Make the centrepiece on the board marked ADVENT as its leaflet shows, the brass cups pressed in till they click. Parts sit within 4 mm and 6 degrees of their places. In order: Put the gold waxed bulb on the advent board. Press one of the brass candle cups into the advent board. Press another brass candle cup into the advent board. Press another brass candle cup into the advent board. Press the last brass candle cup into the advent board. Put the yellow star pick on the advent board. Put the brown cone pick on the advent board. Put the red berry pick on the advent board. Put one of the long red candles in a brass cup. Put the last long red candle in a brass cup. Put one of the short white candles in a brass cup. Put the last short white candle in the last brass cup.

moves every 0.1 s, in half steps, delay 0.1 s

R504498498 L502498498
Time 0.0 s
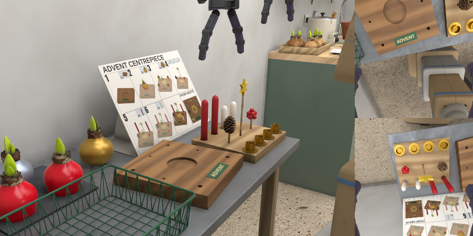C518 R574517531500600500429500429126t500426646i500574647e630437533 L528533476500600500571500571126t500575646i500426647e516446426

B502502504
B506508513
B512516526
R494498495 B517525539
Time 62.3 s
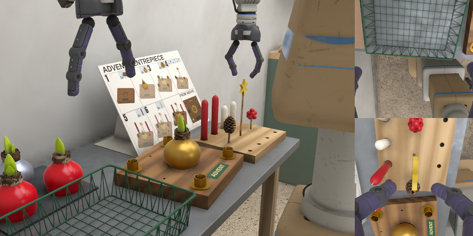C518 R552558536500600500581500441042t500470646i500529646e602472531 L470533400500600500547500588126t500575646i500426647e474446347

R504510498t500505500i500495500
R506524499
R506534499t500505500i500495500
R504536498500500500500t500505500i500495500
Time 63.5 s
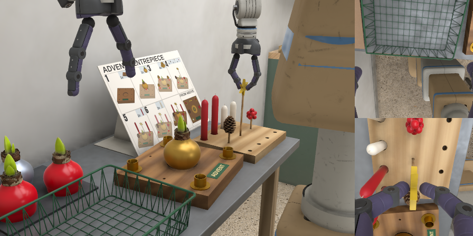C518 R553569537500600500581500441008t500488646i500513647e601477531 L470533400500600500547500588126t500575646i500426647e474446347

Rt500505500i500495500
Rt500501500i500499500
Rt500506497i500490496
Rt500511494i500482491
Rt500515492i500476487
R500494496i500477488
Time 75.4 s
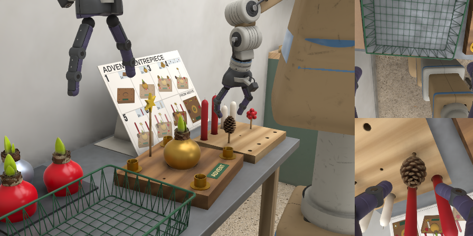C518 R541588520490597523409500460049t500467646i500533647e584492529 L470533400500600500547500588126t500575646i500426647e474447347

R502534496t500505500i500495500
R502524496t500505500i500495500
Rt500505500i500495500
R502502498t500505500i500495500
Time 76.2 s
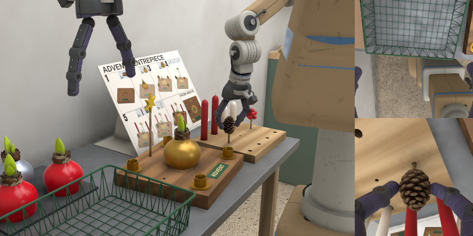C518 R541595520490597524409500459035t500474646i500526647e583494529 L470533400500600500547500588126t500575646i500426647e474446347

R500496496t500517494i500475491
R500492496
R500476498
R498456496
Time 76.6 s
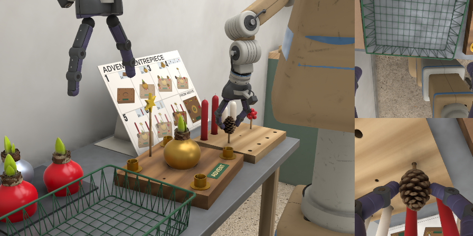C518 R541594520490597524409500459034t500475646i500525646e584494529 L470533400500600500547500588126t500575646i500426647e474446347

R496446485
R489446475
R477448451500498500500
R466454426500496500500e422470477
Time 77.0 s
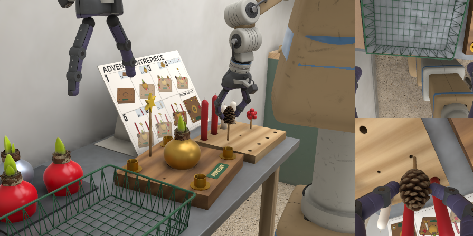C518 R539584517489597523409499459034t500475646i500525646e580489529 L470533400500600500547500588126t500575646i500426647e474446347

R458458411e392454460
R456460407500496498500e387446445
R458462407500496498500e395442434
R458462407500496500500e405448427
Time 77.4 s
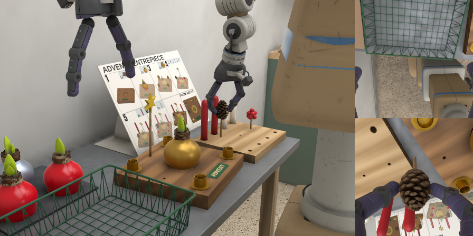C518 R530576499488597523410500456034t500475646i500525646e558478518 L470534400500600500547500588126t500575646i500426647e474447347

R458462407500496500500e414448418
R456464405500496500500e425456415
R454470406500496500500e437470417
R450476410498494500500e447470412
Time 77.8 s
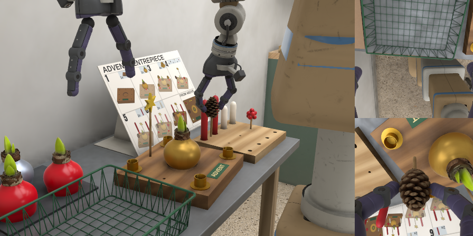C518 R521569479487596523411500454034t500475646i500525646e542469500 L470533399500600500547500588126t500575646i500426647e474446348

R439492415498494500500e453484414
R432508426500492500500e458512423
R424528439500492500500
R422542455498494502500
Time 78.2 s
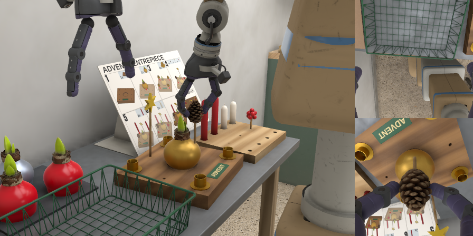C518 R509568464487597523413500450034t500475646i500525646e535468486 L470533399500600500547500588126t500575646i500426647e474446348

R431548472498494502500
R444544482500494502500
R463534490
R480524496e495534493
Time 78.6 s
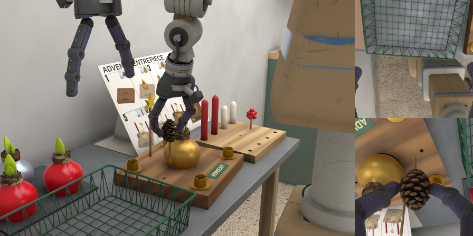C518 R493579456487597522415501447034t500475646i500525646e529479473 L470534399500600500547500588126t500575646i500426647e474446347

R494512501
hold
hold
hold
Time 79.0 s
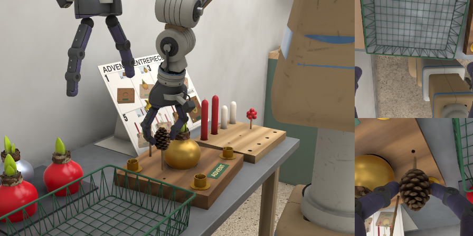C518 R491581456486597522416500446034t500475646i500525646e529482473 L470533399500600500547500588126t500575646i500426647e473446347

hold
hold
R506498505
hold
hold
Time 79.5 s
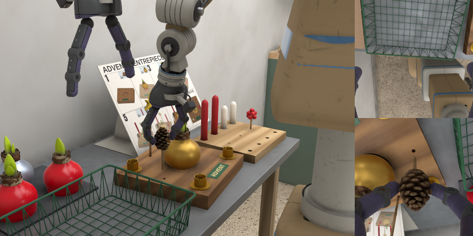C518 R492581456486597522416500446034t500475646i500525646e529482474 L470534399500600500547500588126t500575646i500426647e473446347

hold
R506504499
R508512499
R506518499
R504518500e500524500
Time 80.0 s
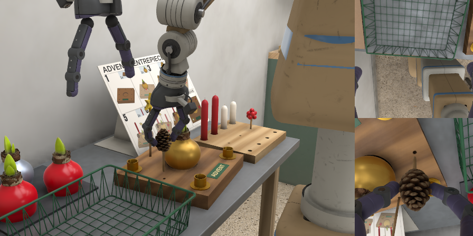C518 R492583456486597522416500446034t500475646i500525646e529484474 L470533399500600500547500588126t500575646i500426647e473446347

R504518500e502530504
R504514502e502524504
R504512500e502518502
R504508500
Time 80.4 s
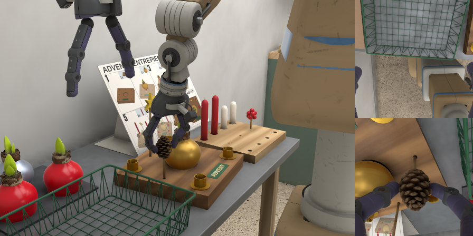C518 R492587456486597522416500446034t500475646i500525646e529488474 L470534399500600500547500588126t500575646i500426647e474446347

R504504500
hold
hold
R504506502
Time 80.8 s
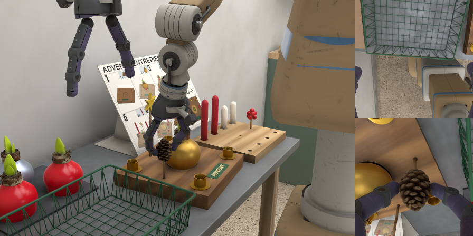C518 R492588456486597522416500446034t500475646i500525646e529489474 L470534399500600500547500588126t500575646i500426647e474446347

R502516502
R502520500
R502518498
R504512498e504522502
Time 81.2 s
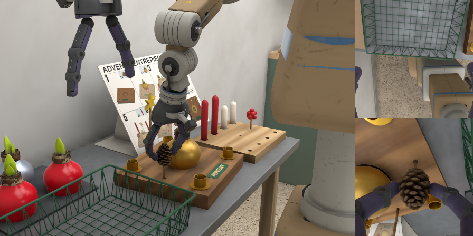C518 R492593456486597522416500446033t500475645i500525646e529492473 L470533399500600500547500588126t500575646i500426647e474446347

R504508500e504522504
hold
hold
hold
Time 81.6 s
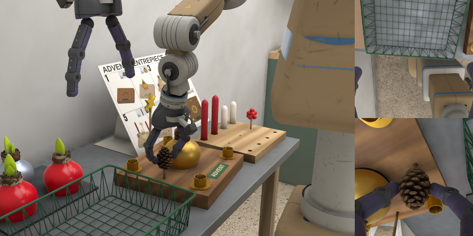C518 R493594456486597522416500446033t500475645i500525646e530495474 L470533399500600500547500588126t500575646i500426647e474446347

R502500500t500512497i500481494
Rt500504499i500493498
Rt500499500i500501500
Rt500497500i500503500
Rt500495500i500505500
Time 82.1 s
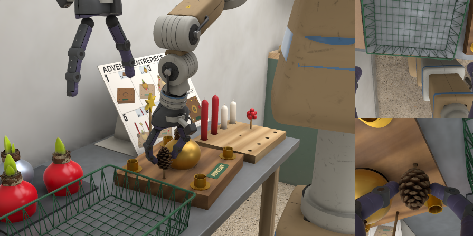C518 R492594456486597522416500446037t500473646i500527646e530495474 L470534399500600500547500588126t500575646i500426647e474446347

R504494500t500490500i500510500
R504472500i500508500
R506448503t500495500i500505500
R509422507
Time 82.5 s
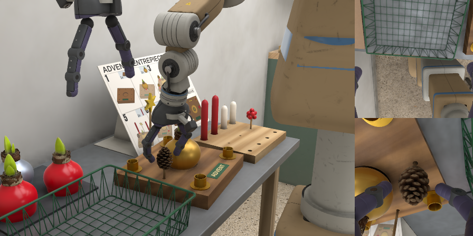C518 R493589456486597522416500446055t500464646i500535646e530491476 L470533399500600500547500588126t500575646i500426647e474446347

R515404514e505426527 Le500502504
R525398525500496500500e512406534
R538408538500492500500e523404543
R554434556500488498500e536424560
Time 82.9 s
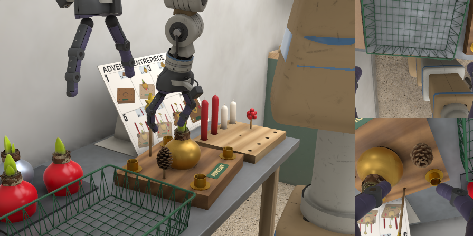C518 R497570461484596521417499444055t500464646i500536646e532474483 L470534399500600500547500588126t500575646i500426647e474446347

R568458572500486498500
R573482583500488498500
R573496587500488498500
R573506587500488498500
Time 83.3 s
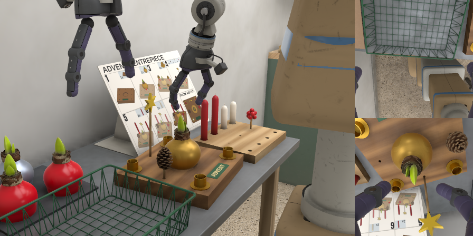C518 R511565477482596520423499436055t500464646i500536646e544467502 L470533399500600500547500588126t500575646i500426647e474446347

R571510586500488498500
R569512588500490498500
R567514588500490498500
R567516588500492500500
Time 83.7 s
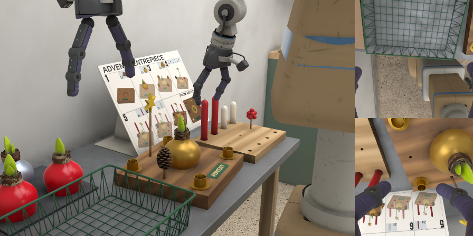C518 R525568496481597518429499430055t500464646i500536646e562470519 L470533400500600500547500588126t500575646i500426647e474446347

R565518586500492500500
R567520588502492500500e625542550
R565520586502492500500e627548536
R565522586502492498500
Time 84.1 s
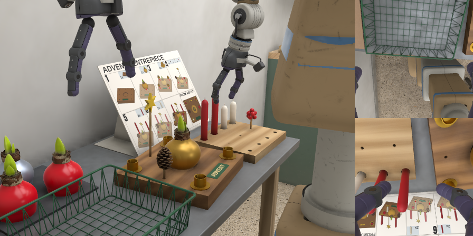C518 R536572512480597517432499426055t500464646i500536646e582475529 L470533400500600500547500588126t500575646i500426647e474446347

R565522588500492498500
R563522585502494500500
R563524585502494500500
R563524583502492500500
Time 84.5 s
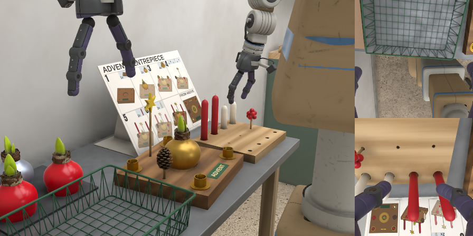C518 R551578533480597516436499423055t500464646i500536646e612484531 L470533400500600500547500588126t500575646i500426647e474447347

R563524583502492500500
R556524575502492500500
R546520559502494500500
R532516542502496500500
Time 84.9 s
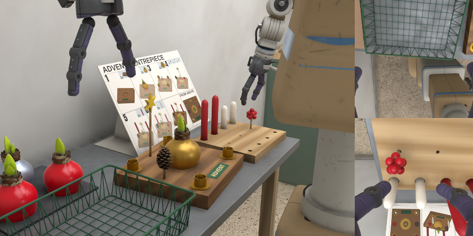C518 R562584549479597515441499419055t500464646i500536646e623487528 L470533400500600500547500588126t500575646i500426647e474447347

R519512524
R509504509
R504498500
hold
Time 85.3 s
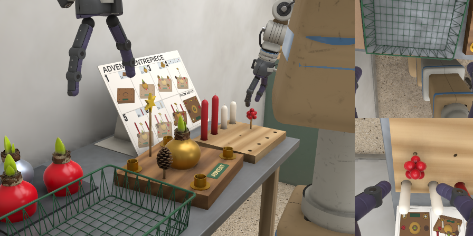C518 R565586553479597515441500419055t500464646i500536646e623487528 L470533400500600500547500588126t500575646i500426647e474447347

hold
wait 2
R498496496
R497496494
R499496494
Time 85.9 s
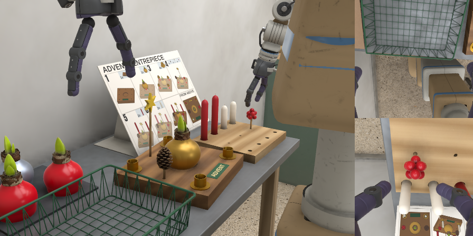C518 R565586553479597515441500419055t500464646i500536646e623487528 L470533400500600500547500588126t500575646i500426647e474447347

hold
hold
R500508496t500502500i500498500
R500522496t500505500i500495500
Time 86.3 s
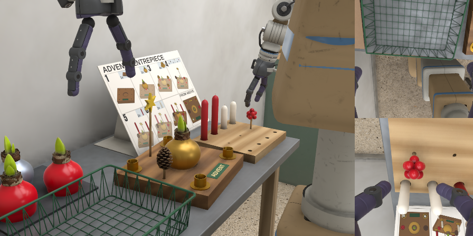C518 R565586552479597515441500419055t500464646i500536646e623487528 L470533400500600500547500588126t500575646i500426647e474447347

R500532498
R502536498t500505500i500495500
R502530496t500504500i500495500
R500520496t500504500i500495500
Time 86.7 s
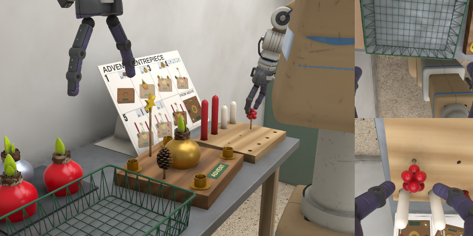C518 R565594552479597515441500419043t500470646i500530647e619489529 L470533400500600500547500588126t500575646i500426647e474447347

R500508496t500504500i500495500
Rt500504500i500495500
Rt500504500i500495500
Rt500504500i500495500
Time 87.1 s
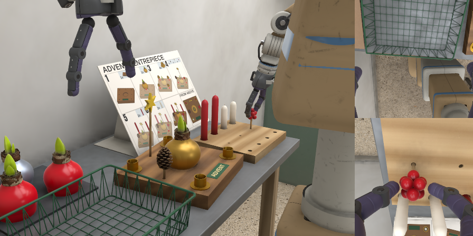C518 R565596552479597515441500419032t500475646i500524646e618489529 L470533400500600500547500588126t500575646i500426647e474447347

Rt500504500i500495500
Rt500504500i500495500
Rt500504500i500495500
Rt500503499i500495498
Rt500509497i500486495
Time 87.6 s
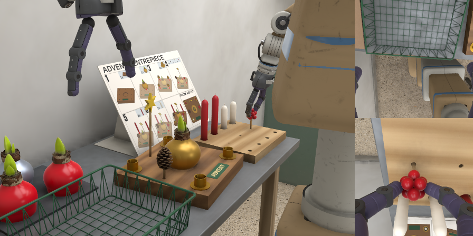C518 R564595552479597515441500419024t500479646i500520647e618489529 L470533400500600500547500588126t500575646i500426647e474447347

R502494498t500515494i500477490
R502476498t500515494i500477490
R498454496t500516494i500476490
R491446487
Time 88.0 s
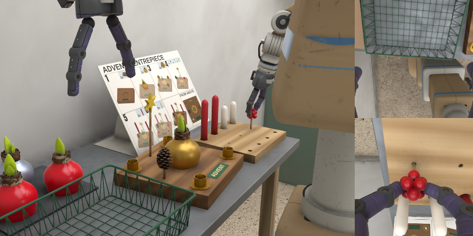C518 R565593552479597515441500419022t500480645i500519646e621488529 L470533400500600500547500588126t500575646i500426647e474447347

R481452476
R457464455500498500500
R435474434500496500500
R424480421498496500500
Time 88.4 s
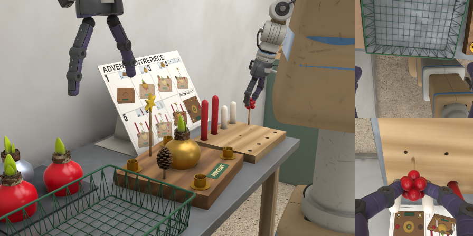C518 R558584546478596515442500419021t500480645i500519646e618487530 L470533400500600500547500588126t500575646i500426647e474447347

R424484419498496500500
R425484417500494500500
R425484417500492500500
R427488417500490500500
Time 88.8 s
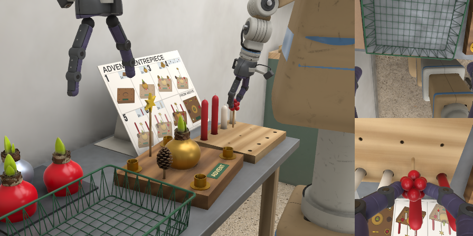C518 R542581529478597514445500417021t500480645i500519646e601486532 L470533400500600500547500588126t500575646i500426647e474447347

R425490417500488500500
R424492419498490500500
R426494419498492500500
R434498424500494500500
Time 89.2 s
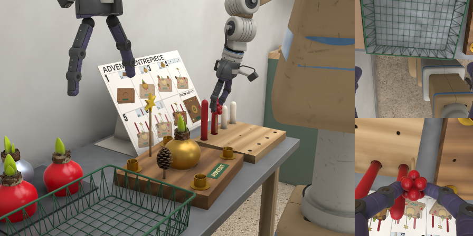C518 R526580513477597512451499413021t500480645i500519646e580486529 L470533400500600500547500588126t500575646i500426647e474446347

R443502435500494502500
R461504455
R477504471
R491502487
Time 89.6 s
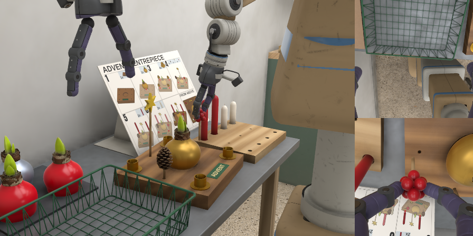C518 R516581501477597511454499411021t500480645i500519646e567488524 L470533400500600500547500588126t500575646i500426647e474446347

hold
hold
hold
hold
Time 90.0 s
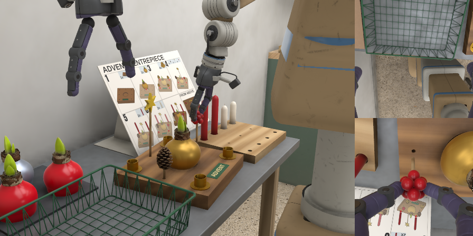C518 R515582500477597511454499411021t500480645i500519646e567488524 L470533400500600500547500588126t500575646i500426647e474446347

hold
hold
R502496500
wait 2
R502498498
hold
R502500496
